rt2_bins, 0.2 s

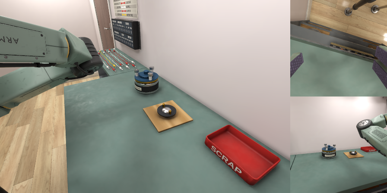R 275 -311 171, 0 0 -100, 0 100 0, 120. Base. Camera 392 -563 403, 58 62 -54, 71 -70 -4

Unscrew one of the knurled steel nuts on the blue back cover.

0 128 128 128 128 128 128 0 148 100 128
